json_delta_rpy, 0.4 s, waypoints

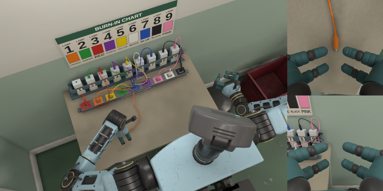R 419 -363 977, 100 0 -9, 0 -100 0, 22, tips 19 -19 109, 19 20 109, -19 19 109, -19 -19 109. L 353 203 842, 0 -1 -100, -99 -15 0, 23, tips 19 19 109, 19 -20 109, -19 -19 110, -19 19 109. Base. Camera -37 220 2125, 39 -14 -91, -37 -93 -1

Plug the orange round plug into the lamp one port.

{"right": {"position": {"x": 0.0, "y": 0.1, "z": 0.0}, "thumb": {"thumb_x": 0.0, "thumb_y": -0.7, "thumb_z": -0.3}, "index": {"index_x": 0.0, "index_y": 0.9, "index_z": 0.2}, "middle": {"middle_x": 0.0, "middle_y": 0.4, "middle_z": -0.2}, "ring": {"ring_x": 0.0, "ring_y": 0.2, "ring_z": -0.1}}, "left": {"position": {"x": 1.2, "y": -9.6, "z": -9.1}, "rotation": {"roll": 0.1, "pitch": 0.0, "yaw": 0.4}, "grip": 0.16, "thumb": {"thumb_x": 0.0, "thumb_y": -3.0, "thumb_z": -2.0}, "index": {"index_x": 0.0, "index_y": 4.0, "index_z": -2.0}, "middle": {"middle_x": 0.0, "middle_y": 5.0, "middle_z": -3.0}, "ring": {"ring_x": 0.0, "ring_y": -5.0, "ring_z": -3.0}}}
